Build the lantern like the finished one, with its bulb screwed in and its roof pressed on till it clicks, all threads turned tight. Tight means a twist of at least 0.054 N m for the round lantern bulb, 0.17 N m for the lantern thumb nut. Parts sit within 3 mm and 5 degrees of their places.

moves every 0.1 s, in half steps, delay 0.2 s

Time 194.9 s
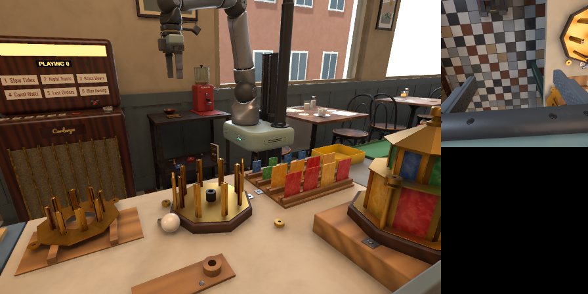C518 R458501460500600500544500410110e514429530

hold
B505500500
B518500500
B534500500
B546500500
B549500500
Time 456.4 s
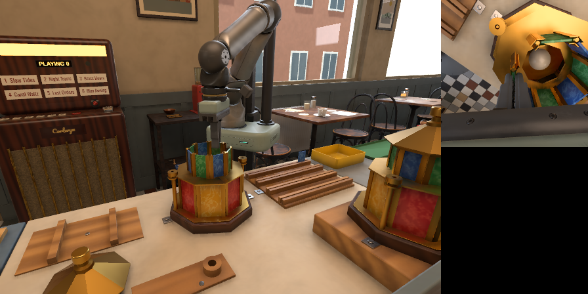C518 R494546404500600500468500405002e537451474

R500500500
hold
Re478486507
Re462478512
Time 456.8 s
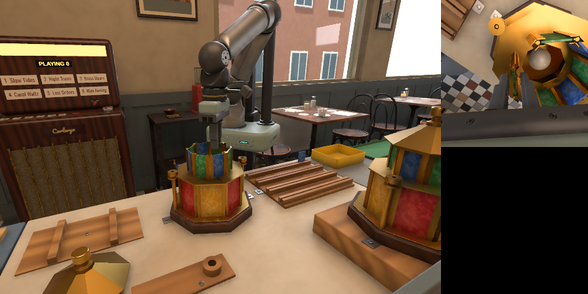C518 R494546404500600500467500405015e538451474

Re460478511
R500496500e462480510
R500482500e469478514
R502464501e482480519
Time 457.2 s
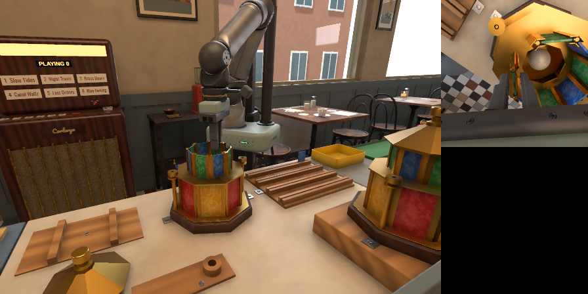C518 R494546404500600500468500405015e531448476

R516458510500498500500
R530464522500494500500
R553488536500488500500
R569516550500484500500
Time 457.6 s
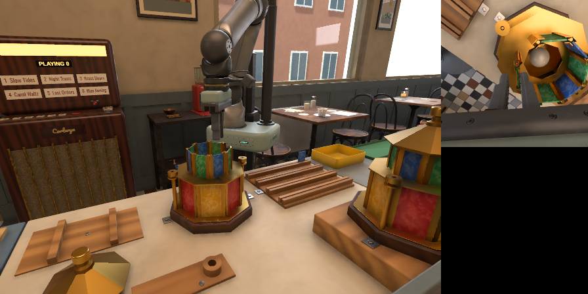C518 R496539405500600500469500405015e527443480

R582530557500480500500
R585532560500478500500
R585534560500476500500
R585534560502474501500
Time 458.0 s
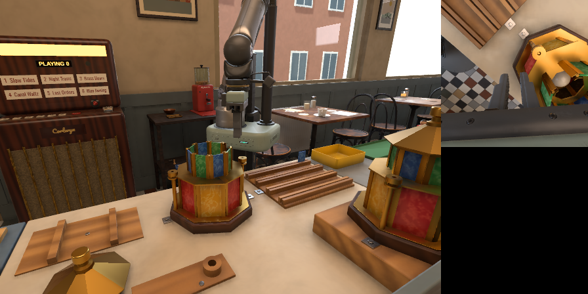C518 R512542417500600499482499402015e530438491

R585532560502474501500
R585532560500472500500
R585532560501472498500
R587534561501472498500
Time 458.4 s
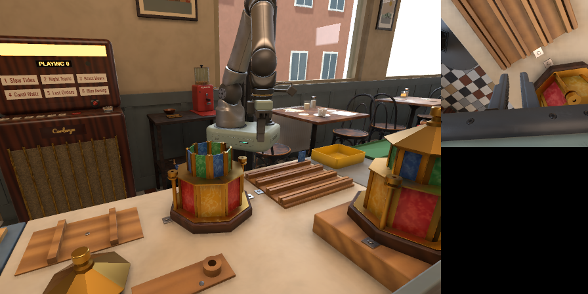C518 R531550430499600500502500400015e533435500

R585534560500472500500
R585532560500474500500e530504522
R585532560501476498500
R585534560501476498500
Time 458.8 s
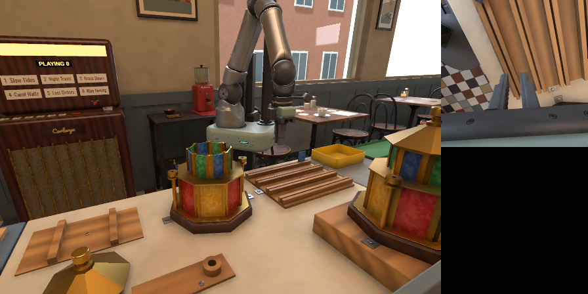C518 R550557444500600499523500403015e536434505

R582532557500480500500
R578532554500482500500
R559532542500488500500
R535532526500494500500
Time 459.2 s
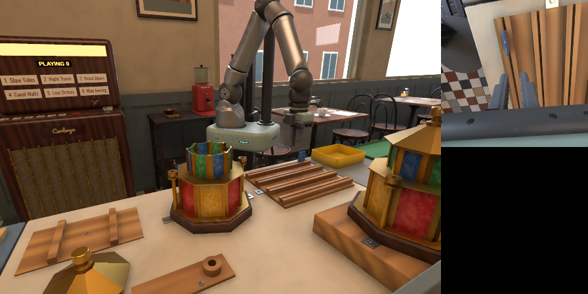C518 R568564457500600499539499408015e544436509

R517534511
R505536504501498498500
R500524500
hold
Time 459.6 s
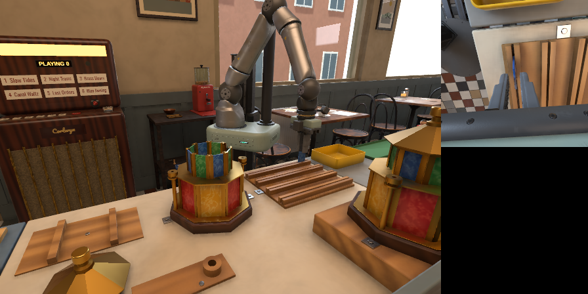C518 R575572462500600499543499410015e551439509

R500500500
hold
R500500500500500500484
hold
hold
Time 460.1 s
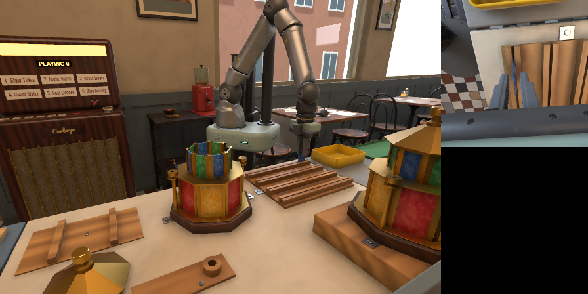C518 R575574462500600500544499410015e552440507

hold
R498498499
R500482500
R500462500
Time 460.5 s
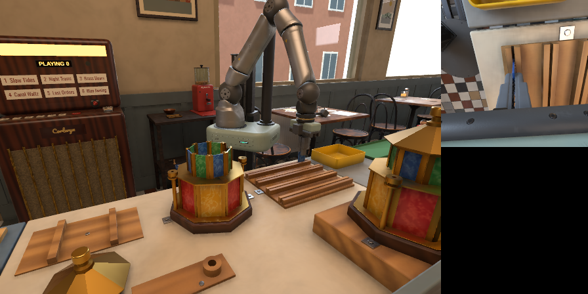C518 R575574462500600500544499410001e552440507

R497434497
R490412492
R474408478502492501500
R456418463502482501500
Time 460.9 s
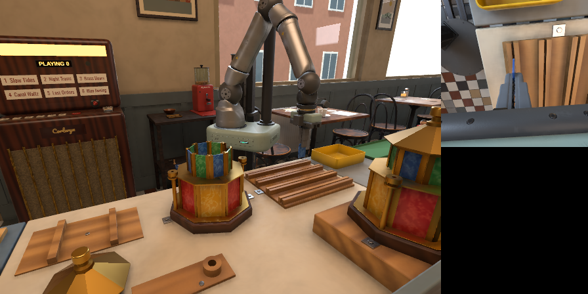C518 R575563461501600499544499410001e547436511

R440438449500470500500
R431454439499460502500
R424468432499454502500
R421474431500450500500
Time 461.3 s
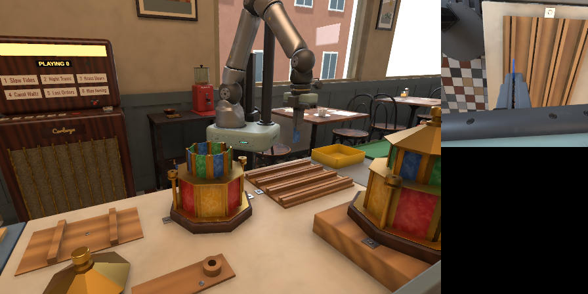C518 R564546452501600500559499419001e533430515

R420476433500448500500e489504477
R423476432499446502500
R423476432499442502500
R420476433500442500500
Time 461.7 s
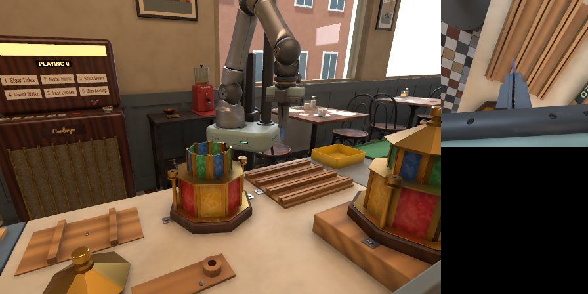C518 R547540437500600500585500448001e529430510

R422476434500442500500
R423476432500444500500
R423476432500446500500
R421476431498448499500
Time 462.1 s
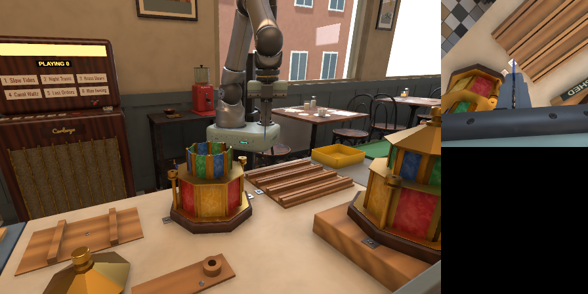C518 R529535422500600500599500489001e526432502

R421476431498450499500
R424476434500456500500
R434480442499464502500
R445484453497474501500e488520462
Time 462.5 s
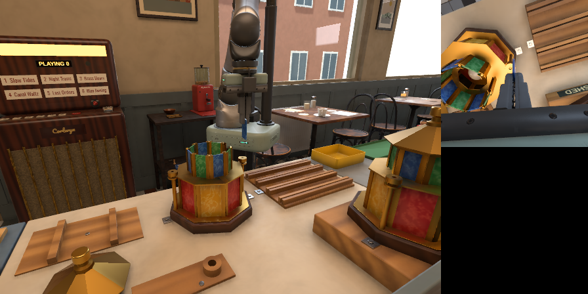C518 R511529407501600500596499527001e521436491

R466498471498484499500
R484512486500494500500
R495510496
hold
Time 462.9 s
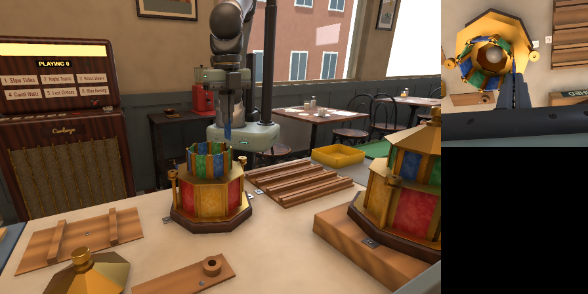C518 R501528398500600500590500543001e518440482

R500500500
hold
R500502500
R500508500
R503514499
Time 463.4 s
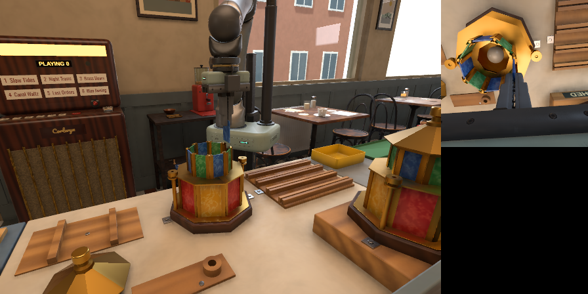C518 R501528397500600500590500543001e518441481

R503518499
R500520500
R500530500
R500544500
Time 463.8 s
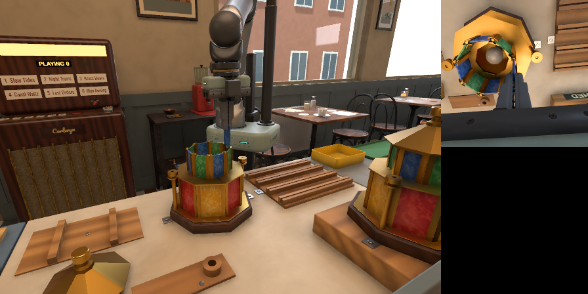C518 R501532397500600500590500543001e518442480

R500550500
R500548500
R500536500
R500524500
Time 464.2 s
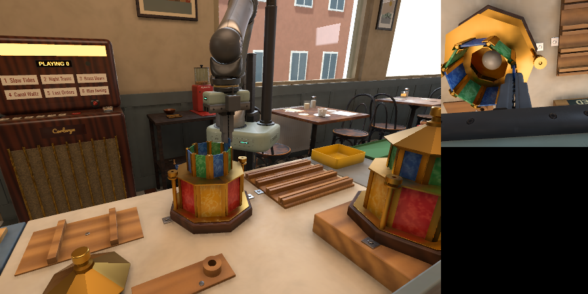C518 R501541397500600500590500543001e518444478

R500512500
hold
hold
R500502500500498500538
